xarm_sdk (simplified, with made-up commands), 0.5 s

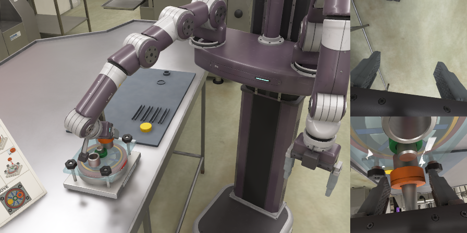R 482 -321 937, -62 -35 -70, 50 -87 -1, 68. L 377 311 993, 0 0 -100, 0 100 0, 94. Base. Camera 1070 435 1630, -65 -51 -56, -60 80 -3
right.set_servo_cartesian([482.0, -320.7, 937.3, -179.5, 45.2, 30.4])
right.set_gripper_position(613)
left.set_servo_cartesian([377.5, 311.1, 992.6, -180.0, -0.1, 180.0])
left.set_gripper_position(850)
base.move(0.0, 0.0, 0.0)

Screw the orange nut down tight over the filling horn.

right.set_servo_cartesian([481.3, -318.1, 939.0, -179.9, 45.0, 74.3])
left.set_servo_cartesian([377.0, 312.0, 992.5, -179.9, -0.1, 180.0])
base.move(0.0, -0.1, 0.0)
